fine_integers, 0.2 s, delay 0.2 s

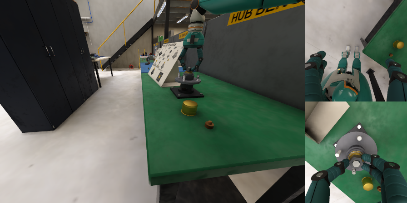R 476 -538 139, -1 1 -100, -92 -40 0, 25, tips 0 -23 146, 12 20 146, -12 18 147. L 366 -65 321, 0 0 -100, 0 -100 0, 126, tips 0 75 145, 12 -74 147, -12 -74 147. Camera 179 -58 216, 69 -56 -45, -63 -78 0
47637,-53816,13908,-26278,17171,151,2469,0,-2266,14622,1152,1983,14639,-1152,1843,14679,36577,-6521,32058,31413,8,34,12610,0,7515,14544,1152,-7409,14653,-1152,-7409,14653

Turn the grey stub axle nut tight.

47605,-53886,13930,-30945,5002,118,4047,0,-2964,14525,1151,2783,14639,-1152,2843,14679,36579,-6539,32056,31415,27,33,12610,0,7516,14543,1151,-7410,14652,-1152,-7410,14652
